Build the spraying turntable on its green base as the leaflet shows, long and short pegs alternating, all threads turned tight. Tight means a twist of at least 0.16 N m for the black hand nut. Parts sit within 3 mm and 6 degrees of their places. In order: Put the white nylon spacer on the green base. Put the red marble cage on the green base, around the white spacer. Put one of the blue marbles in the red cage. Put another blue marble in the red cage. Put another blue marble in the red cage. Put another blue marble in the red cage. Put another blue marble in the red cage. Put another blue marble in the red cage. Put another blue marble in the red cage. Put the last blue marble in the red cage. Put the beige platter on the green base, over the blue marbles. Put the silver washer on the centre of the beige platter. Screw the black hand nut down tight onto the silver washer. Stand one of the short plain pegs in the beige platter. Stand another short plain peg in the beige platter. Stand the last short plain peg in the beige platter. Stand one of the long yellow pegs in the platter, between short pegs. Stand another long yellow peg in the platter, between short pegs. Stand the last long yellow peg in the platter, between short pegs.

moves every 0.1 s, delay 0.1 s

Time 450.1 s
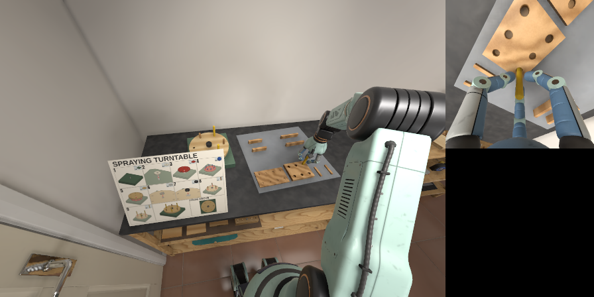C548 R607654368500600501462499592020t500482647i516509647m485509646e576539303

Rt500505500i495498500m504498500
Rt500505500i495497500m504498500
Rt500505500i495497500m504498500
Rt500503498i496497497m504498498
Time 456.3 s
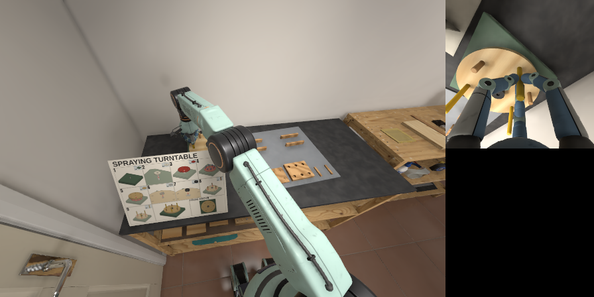C548 R457639384501600501463499593006t500490646i509506646m490506646e504569311

R500503500
R500505500
R500506500
R500504500
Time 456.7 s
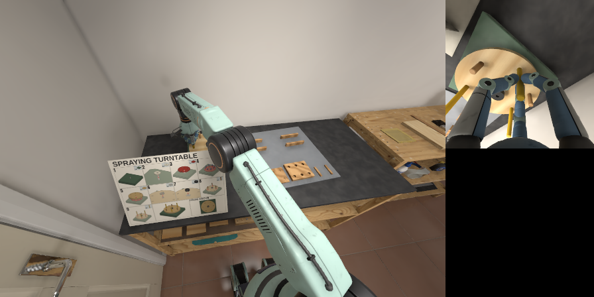C548 R456640384501600501463499593006t500490646i509506646m490506646e504569311

hold
Rt500507496i489495494m510495494
Rt500501500i499500500m501500500
Rt500498500i502501500m498501500
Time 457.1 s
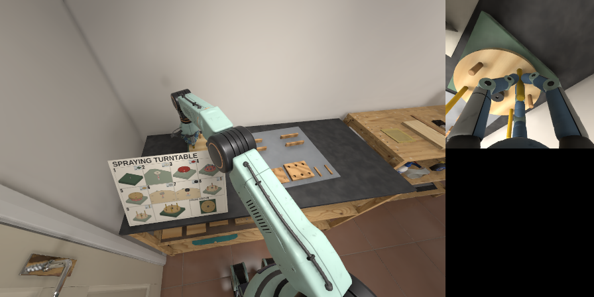C548 R457641384501600501463499593007t500490646i510506646m489507646e504570311

Rt500496500i503502500m497502500
Rt500493499i505503499m495503499
Rt500493500i505503500m495503500
Ri504502500m497501500
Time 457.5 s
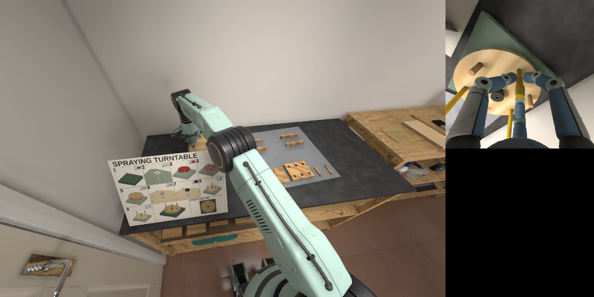C548 R456641384501600501463499593017t500484646i514509646m486509646e504570311

Rt500498501m499500501
Ri501500500
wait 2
R500495500
R501487500
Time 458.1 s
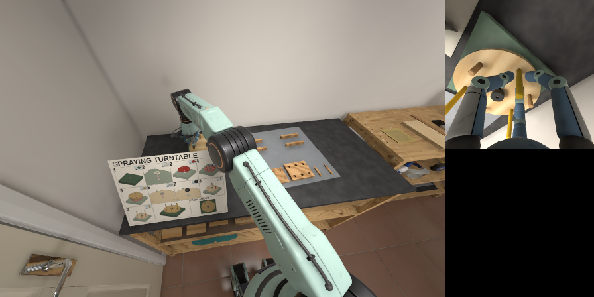C548 R456641384501600501463499593023t500481647i517510646m484510647e504570311

R501476500
R501466499
R502458496
R505453493
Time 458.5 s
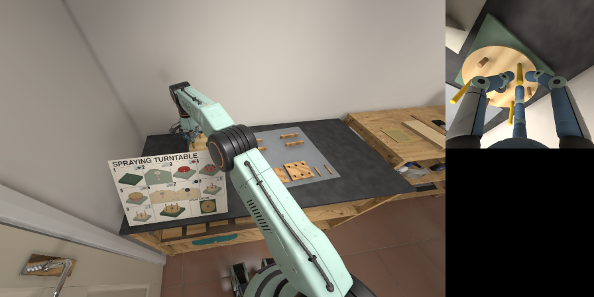C548 R457631384500600501463499593023t500481647i517510646m484510647e504568311

R514457490
R525464487t500494500i505503500m495503500
R537475487t500482500i515509500m484509500
R544487488t500472500i525514500m475514500
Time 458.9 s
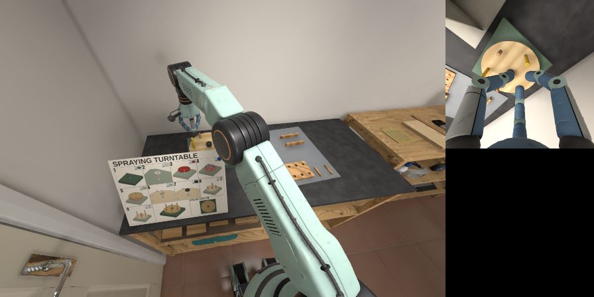C548 R463613381500600501462499593025t500480647i517510646m483510647e509553306

R543495489t500476500i522512500m478513500
R538498491499500500500i514508500
R527499494
R516500497
